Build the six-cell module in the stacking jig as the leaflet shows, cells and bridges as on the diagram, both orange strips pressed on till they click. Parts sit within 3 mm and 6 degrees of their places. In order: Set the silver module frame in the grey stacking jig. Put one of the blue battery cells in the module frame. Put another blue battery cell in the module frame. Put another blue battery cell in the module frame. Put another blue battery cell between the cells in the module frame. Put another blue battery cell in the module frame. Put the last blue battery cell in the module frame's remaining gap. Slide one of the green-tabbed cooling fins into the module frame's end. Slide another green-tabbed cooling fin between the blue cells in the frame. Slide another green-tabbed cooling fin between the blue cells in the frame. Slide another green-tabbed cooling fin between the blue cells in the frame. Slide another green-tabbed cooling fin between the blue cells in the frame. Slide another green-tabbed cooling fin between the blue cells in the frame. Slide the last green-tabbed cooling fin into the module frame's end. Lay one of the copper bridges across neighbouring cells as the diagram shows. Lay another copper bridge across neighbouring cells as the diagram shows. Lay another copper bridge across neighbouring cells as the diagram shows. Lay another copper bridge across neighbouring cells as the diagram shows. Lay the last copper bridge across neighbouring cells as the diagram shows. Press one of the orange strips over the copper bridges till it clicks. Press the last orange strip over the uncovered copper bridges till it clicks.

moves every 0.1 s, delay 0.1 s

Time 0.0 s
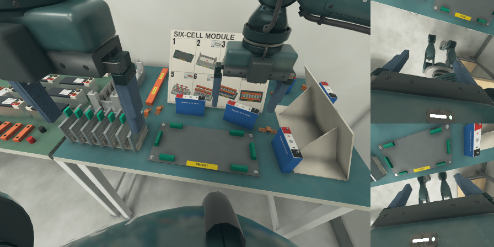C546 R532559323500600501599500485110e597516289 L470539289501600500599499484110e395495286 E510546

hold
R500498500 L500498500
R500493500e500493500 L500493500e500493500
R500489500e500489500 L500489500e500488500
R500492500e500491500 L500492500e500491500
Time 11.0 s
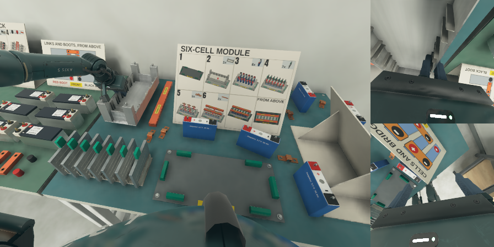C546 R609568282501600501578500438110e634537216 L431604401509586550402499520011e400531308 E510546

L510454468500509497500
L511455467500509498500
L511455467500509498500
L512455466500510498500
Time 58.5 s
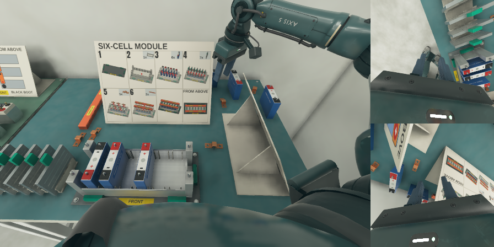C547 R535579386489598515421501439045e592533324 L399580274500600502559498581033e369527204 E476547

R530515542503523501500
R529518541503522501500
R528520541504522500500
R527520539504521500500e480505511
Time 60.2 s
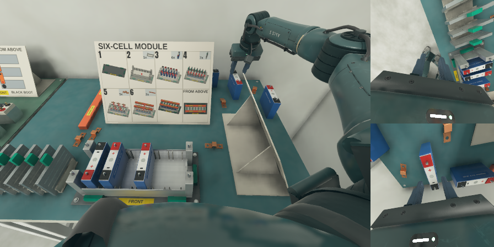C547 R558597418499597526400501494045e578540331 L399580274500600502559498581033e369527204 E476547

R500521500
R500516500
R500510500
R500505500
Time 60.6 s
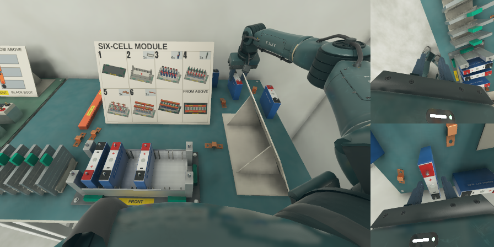C547 R558605417499597526400501493045e578543331 L399580274500600502559498581033e369527204 E476547

hold
hold
R500500500500500500460
R500500500500500500460
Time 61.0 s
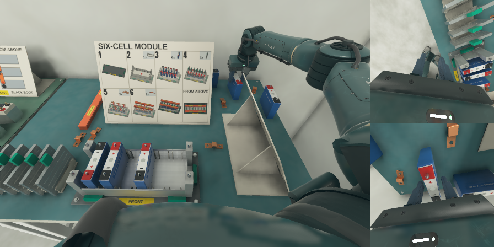C547 R558606417499597526400501493043e578543331 L399580274500600502559498581033e369527204 E476547

R500500500500500500460
R500500500500500500466
hold
hold
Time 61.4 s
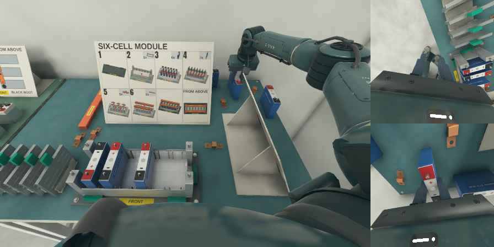C547 R558606417499597526400501493027e578543331 L399580274500600502559498581033e369527204 E476547

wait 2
R500497500
R500493500
R499484499
R497473497
R493463493
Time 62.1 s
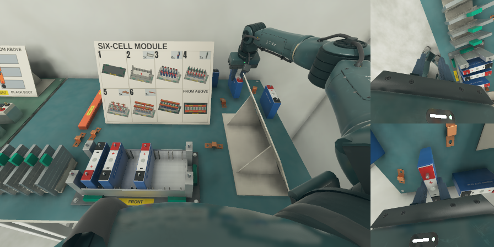C547 R558602417499597526400501493027e578542331 L399580274500600502559498581033e369527203 E476547

R489459488
R485455484
R484453482500501500500
R482452481
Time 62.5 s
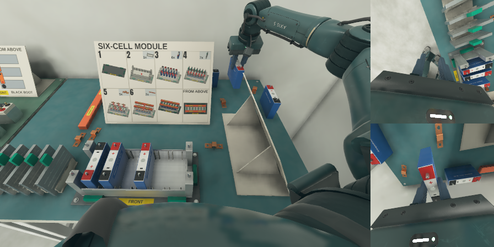C547 R551582410499597526400501494027e584533328 L399580274500600502559498581033e369527204 E476547

R482452480
R482452480
R482451480
R482452480
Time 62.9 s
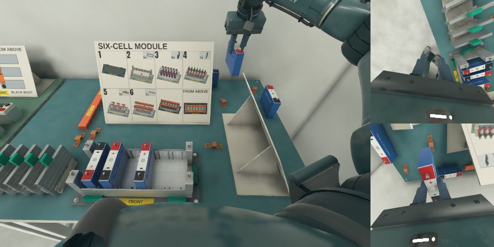C547 R545564403499597526400501494027e585527327 L399580274500600502559498581033e369527204 E476547

R481452480
R481452480501501500500e492478499
R480455479e491478498
R477463475e491482499
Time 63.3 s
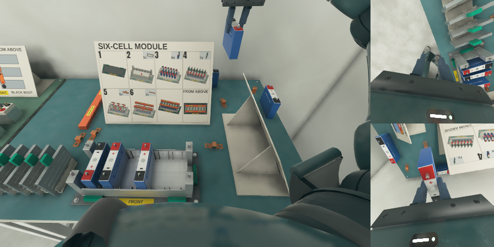C547 R536541393500596527400501495027e582517326 L399580274500600502559498581033e369527204 E476547

R474473472e493487499
R470484467500501500500e495492499
R467493463e494494500
R464497461e492494501
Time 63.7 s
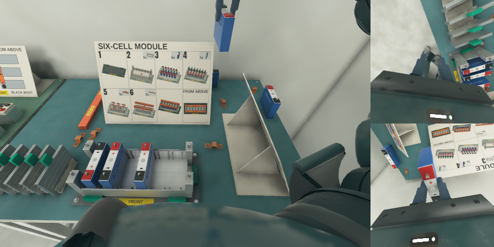C547 R523534378500596527400501496027e579512326 L399580274500600502559498581033e369527204 E476547

R464498461e491490500
R465499461500501500500e489484498
R465499461e485485499
R464499460e481488501
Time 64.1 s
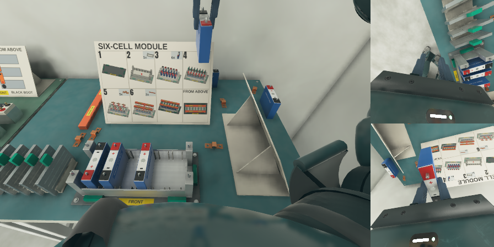C547 R509534364500596527400501497027e576509326 L399580274500600502559498581033e369527204 E476547

R464498460e478484499
R464498461500501500500e477479496
R465500462e474482497
R467505463500501501500e473488499
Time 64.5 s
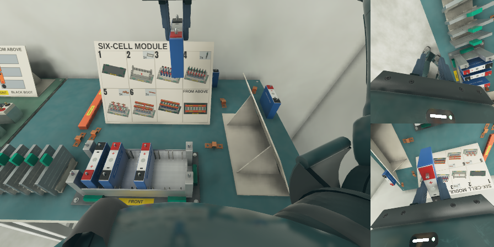C547 R491534344500596527400501498027e563500325 L399580274500600502559498581033e369527204 E476547

R469512465e473493500
R472522469e474498502
R474531472500501500500e474503504
R476535474e474506504
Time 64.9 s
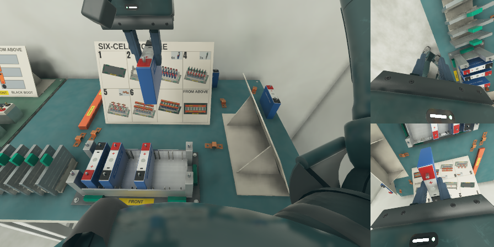C547 R480542331500596527400500499027e555498326 L399580274500600502559498581033e369527204 E476547

R477537475e473507503
R478538475
R478538474
R478537475
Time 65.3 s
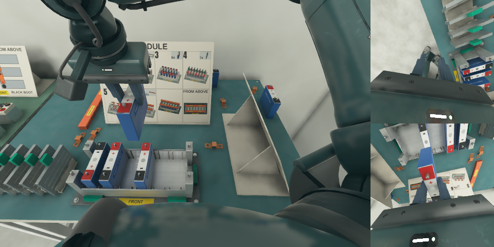C547 R468562319500596527400500500027e538503327 L399580274500600502559498581033e369527204 E476547

R479535476500501500500
R483529480
R487520486
R493510492
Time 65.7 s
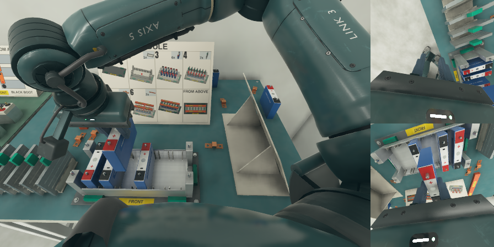C547 R461574311500596527400500501027e528507327 L399580274500600502559498581033e369527204 E476547

hold
R500499499
hold
hold
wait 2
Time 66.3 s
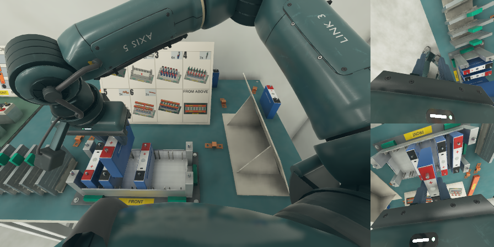C547 R459577309500596527400500500027e525508326 L399580274500600502559498581033e369527204 E476547

R500500500
R500503499
R501509499500499500500
R501515499
R501519499
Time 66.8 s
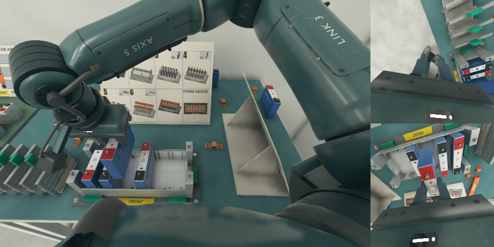C547 R459580309500596527400500500027e524511327 L399580274500600502559498581033e369527204 E476547

R500520499
R500519499
R500517499
R500514500
